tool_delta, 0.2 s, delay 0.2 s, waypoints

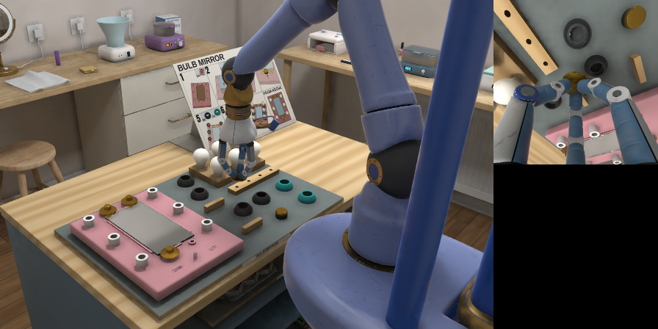R -14 594 1107, 1 100 1, -24 1 -97, 8, tips 0 -15 146, 10 5 146, -9 5 146. Base. Camera 696, 0 46 89, 100 -1 0

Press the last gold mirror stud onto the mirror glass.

R474635499499500501492t500515492i481489487m520488486 B500500500
